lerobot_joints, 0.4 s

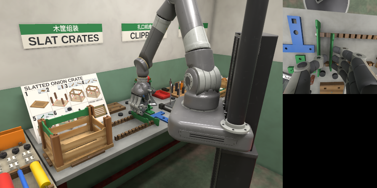R joints 56 24 22 132 -19 31 -92, 389 -212 78, 4 6 -100, 51 86 7, 12, tips 0 -19 175, 30 17 178, 0 16 178, -30 16 178. Torso joints 762. Base. Camera 54 801 570, 29 -89 -34, -95 -31 0
{"j1.pos": 55.6, "j2.pos": 24.0, "j3.pos": 22.0, "j4.pos": 131.6, "j5.pos": -19.1, "j6.pos": 30.8, "j7.pos": -92.2, "grip.pos": 8, "thumb_x.pos": 0.0, "thumb_y.pos": -18.9, "thumb_z.pos": 175.5, "index_x.pos": 30.3, "index_y.pos": 16.8, "index_z.pos": 177.7, "middle_x.pos": 0.0, "middle_y.pos": 16.2, "middle_z.pos": 177.7, "ring_x.pos": -30.3, "ring_y.pos": 16.2, "ring_z.pos": 178.0, "t1.pos": 762.1, "forward.pos": 0.0, "left.pos": 0.0, "turn_left.pos": 0.0}

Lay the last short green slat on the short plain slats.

{"j1.pos": 53.6, "j2.pos": 27.5, "j3.pos": 19.9, "j4.pos": 131.5, "j5.pos": -20.4, "j6.pos": 26.8, "j7.pos": -89.6, "grip.pos": 8, "thumb_x.pos": 0.0, "thumb_y.pos": -19.0, "thumb_z.pos": 175.4, "index_x.pos": 30.3, "index_y.pos": 16.3, "index_z.pos": 177.1, "middle_x.pos": 0.0, "middle_y.pos": 15.9, "middle_z.pos": 177.6, "ring_x.pos": -30.3, "ring_y.pos": 16.0, "ring_z.pos": 178.1, "t1.pos": 762.0, "forward.pos": 0.0, "left.pos": 0.0, "turn_left.pos": 0.0}
